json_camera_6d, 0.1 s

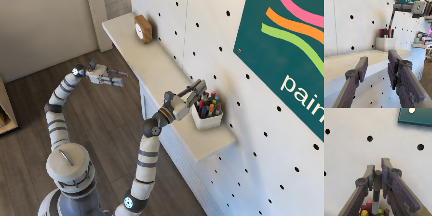R 133 -80 1076, 73 -65 22, 63 51 -59, 12. L -185 -135 1387, 93 20 -32, -36 73 -58, 36. Camera 2330, 0 -58 -81
{"right": {"position": [0.133, -0.080, 1.076], "rotation": [-0.266, -0.569, -0.778, 0.628, 0.509, -0.588], "gripper": 0.012}, "left": {"position": [-0.185, -0.135, 1.387], "rotation": [-0.119, -0.652, -0.749, -0.356, 0.732, -0.581], "gripper": 0.036}}

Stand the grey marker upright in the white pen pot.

{"right": {"position": [0.143, -0.071, 1.092], "rotation": [-0.216, -0.589, -0.779, 0.643, 0.514, -0.567], "gripper": 0.008}, "left": {"position": [-0.185, -0.135, 1.387], "rotation": [-0.118, -0.652, -0.749, -0.357, 0.732, -0.581], "gripper": 0.036}}
